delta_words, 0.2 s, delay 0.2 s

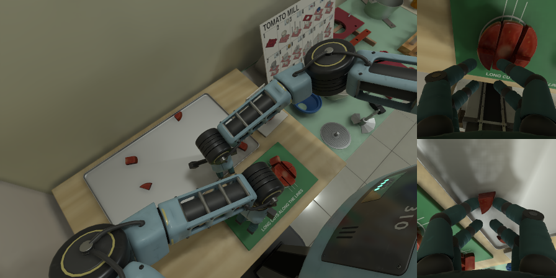R 62 678 228, 19 97 13, -31 -7 95, 17, tips 19 -17 131, 19 16 131, -19 12 131, -19 -14 131. L 142 635 56, 12 97 -20, 66 7 75, 26, tips 18 21 131, 19 -21 132, -19 -19 131, -19 19 131. Base. Camera 1554, 2 90 43, 100 -2 0

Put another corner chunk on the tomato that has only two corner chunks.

R right 1 up 15 close 16t500504499i500494498m500497499r500502499 L left 1 up 19 tipaway 0 close 1t500500500i500500499m500499500r500501500 B500500500
